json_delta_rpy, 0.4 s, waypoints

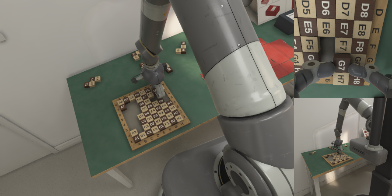R 560 53 40, 0 -1 -100, 100 9 0, 21, tips 0 -26 158, 30 108 170, 0 19 160, -30 94 177. Base. Camera 43 188 775, 55 -9 -83, -33 -94 -12

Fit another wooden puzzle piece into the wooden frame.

{"arm": {"position": {"x": 0.0, "y": 0.1, "z": -9.1}, "rotation": {"roll": 0.0, "pitch": -0.1, "yaw": 0.0}, "grip": 0.04, "thumb": {"thumb_x": 0.0, "thumb_y": 7.5, "thumb_z": -3.5}, "index": {"index_x": 0.0, "index_y": 0.2, "index_z": -0.1}, "middle": {"middle_x": 0.0, "middle_y": -11.9, "middle_z": -6.0}, "ring": {"ring_x": 0.0, "ring_y": -0.1, "ring_z": 0.1}}}
